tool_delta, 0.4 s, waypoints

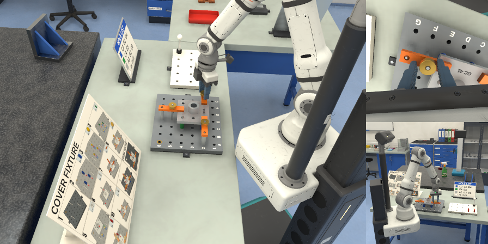R 120 871 1050, 0 100 0, 36 -1 -93, 35. Base. Camera 1816, 3 70 71, 100 -4 0

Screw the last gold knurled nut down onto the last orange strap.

R500500499501500524480 B501500500
